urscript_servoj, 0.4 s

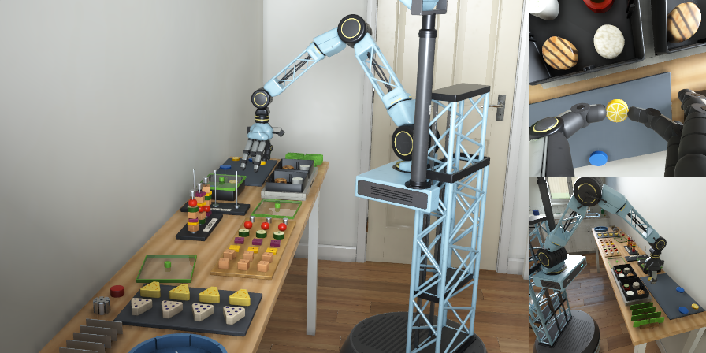R joints 13 36 32 103 -22 48 -74, 707 128 948, 0 3 -100, -22 97 3, 31, tips 0 -30 157, 30 105 171, 0 25 159, -30 106 171. Torso joints 477. Base. Camera -1099 2315 1688, 61 -75 -27, -77 -63 0
servoj([0.2333, 0.6221, 0.5571, 1.7938, -0.3852, 0.8356, -1.2968])
rq_move(203)
set_thumb([0.000, -0.030, 0.157])
set_index([0.030, 0.105, 0.171])
set_middle([0.000, 0.025, 0.159])
set_ring([-0.030, 0.106, 0.171])
set_torso([0.477])
set_base([0.000, 0.000, 0.0000])

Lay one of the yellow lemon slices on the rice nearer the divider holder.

servoj([0.4471, 0.4784, 0.6452, 2.0143, -0.1352, 0.6953, -1.2777])
rq_move(227)
set_thumb([0.000, -0.028, 0.157])
set_middle([0.000, 0.023, 0.158])
